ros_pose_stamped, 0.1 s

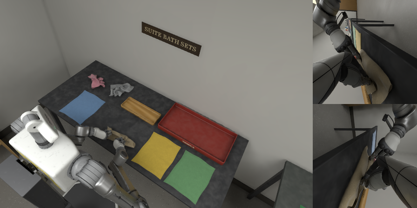R 467 -94 49, 82 -1 -58, 2 100 0, 0, tips 19 53 133, 17 69 135, 7 49 68, -11 46 60. L 467 47 49, 81 -2 -58, 3 100 0, 0, tips 17 -43 136, 18 -57 136, 7 -48 68, -11 -47 60. Base. Camera -98 -641 1433, 56 30 -77, 53 -85 6
right_pose: {position: {x: 0.4670, y: -0.0941, z: 0.0491}, orientation: {x: 0.009, y: 0.888, z: -0.003, w: 0.460}}
right_gripper: {position: 0.0000}
right_thumb: {thumb_x: 0.0190, thumb_y: 0.0527, thumb_z: 0.1329}
right_index: {index_x: 0.0166, index_y: 0.0689, index_z: 0.1349}
right_middle: {middle_x: 0.0069, middle_y: 0.0486, middle_z: 0.0677}
right_ring: {ring_x: -0.0110, ring_y: 0.0462, ring_z: 0.0600}
left_pose: {position: {x: 0.4671, y: 0.0471, z: 0.0488}, orientation: {x: 0.011, y: 0.889, z: -0.008, w: 0.458}}
left_gripper: {position: 0.0000}
left_thumb: {thumb_x: 0.0171, thumb_y: -0.0430, thumb_z: 0.1360}
left_index: {index_x: 0.0176, index_y: -0.0572, index_z: 0.1361}
left_middle: {middle_x: 0.0070, middle_y: -0.0484, middle_z: 0.0681}
left_ring: {ring_x: -0.0110, ring_y: -0.0468, ring_z: 0.0602}
base: {forward: 0.0000, left: 0.0000, turn_left: 0.000}

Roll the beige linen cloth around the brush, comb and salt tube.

right_pose: {position: {x: 0.4646, y: -0.0952, z: 0.0477}, orientation: {x: 0.010, y: 0.861, z: -0.006, w: 0.508}}
right_thumb: {thumb_x: 0.0210, thumb_y: 0.0757, thumb_z: 0.1209}
right_index: {index_x: 0.0206, index_y: 0.0424, index_z: 0.1246}
right_middle: {middle_x: 0.0068, middle_y: 0.0482, middle_z: 0.0682}
left_pose: {position: {x: 0.4623, y: 0.0484, z: 0.0483}, orientation: {x: 0.008, y: 0.863, z: -0.009, w: 0.506}}
left_thumb: {thumb_x: 0.0209, thumb_y: -0.0706, thumb_z: 0.1253}
left_index: {index_x: 0.0227, index_y: -0.0314, index_z: 0.1243}
left_middle: {middle_x: 0.0070, middle_y: -0.0479, middle_z: 0.0685}
left_ring: {ring_x: -0.0109, ring_y: -0.0465, ring_z: 0.0602}
base: {forward: 0.0000, left: -0.0001, turn_left: 0.000}
